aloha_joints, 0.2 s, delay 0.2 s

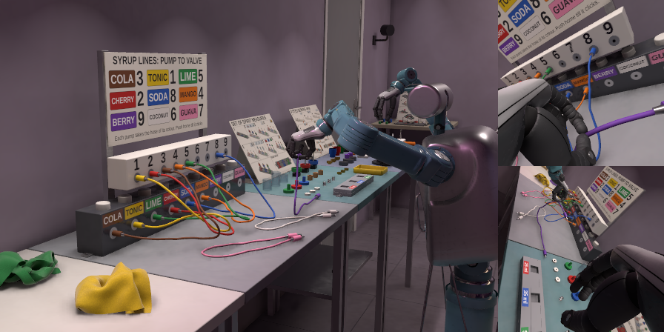R joints 115 77 -44 93 124 -101 -17, 425 -375 287, 8 18 -98, 58 79 19, 24, tips 15 27 124, 24 67 126, 6 66 125. L joints 140 51 -98 119 68 -94 101, 574 246 184, 27 -6 -96, -80 -56 -19, 0, tips 16 -35 106, 20 -50 108, 6 -45 63. Torso joints 149. Base. Camera -152 2067 520, 44 -88 -18, -89 -45 0
[2.446, 0.888, -1.716, 2.070, 1.183, -1.640, 1.762, 0.00, 0.016, -0.035, 0.106, 0.020, -0.050, 0.108, 0.006, -0.045, 0.063, 2.015, 1.348, -0.764, 1.626, 2.164, -1.764, -0.302, 0.25, 0.015, 0.027, 0.124, 0.024, 0.067, 0.126, 0.006, 0.066, 0.125, 0.149, 0.000, 0.000, 0.000]

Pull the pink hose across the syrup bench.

[2.343, 0.920, -1.826, 2.089, 1.133, -1.629, 1.735, 0.00, 0.018, -0.043, 0.102, 0.021, -0.040, 0.101, 0.006, -0.044, 0.063, 2.011, 1.349, -0.766, 1.627, 2.163, -1.760, -0.305, 0.25, 0.015, 0.028, 0.124, 0.024, 0.066, 0.126, 0.007, 0.067, 0.126, 0.150, 0.000, 0.000, 0.000]
